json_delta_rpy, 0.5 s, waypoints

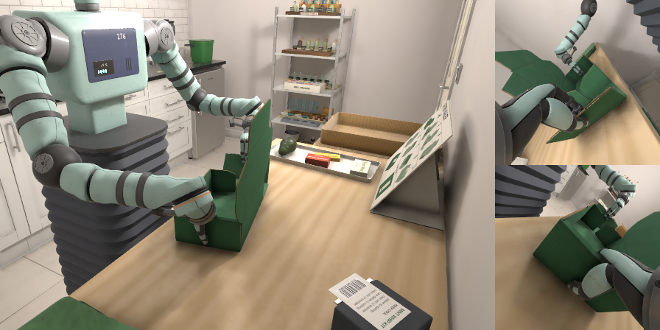R 466 -150 20, 0 1 -100, -18 98 1, 4, tips 12 32 103, 16 47 104, 4 49 103. L 383 211 73, 13 -29 -95, -33 89 -31, 2, tips 13 -29 105, 17 -44 106, 3 -45 106. Base. Camera 855 -722 528, -40 82 -41, 89 45 2

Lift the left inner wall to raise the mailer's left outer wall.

{"right": {"position": {"x": -0.7, "y": 1.0, "z": -4.9}, "rotation": {"roll": 0.2, "pitch": 0.2, "yaw": 0.0}, "grip": 0.00, "thumb": {"thumb_x": 5.3, "thumb_y": 28.2, "thumb_z": -15.1}, "index": {"index_x": 0.9, "index_y": -17.4, "index_z": -8.3}, "middle": {"middle_x": 0.1, "middle_y": -5.6, "middle_z": -2.4}}, "left": {"position": {"x": 19.1, "y": -78.4, "z": 65.0}, "rotation": {"roll": 16.2, "pitch": 6.3, "yaw": 0.8}, "grip": 0.00, "thumb": {"thumb_x": 4.3, "thumb_y": -34.1, "thumb_z": -18.6}, "index": {"index_x": -1.9, "index_y": 21.6, "index_z": -12.5}, "middle": {"middle_x": 1.2, "middle_y": 12.9, "middle_z": -8.0}}}
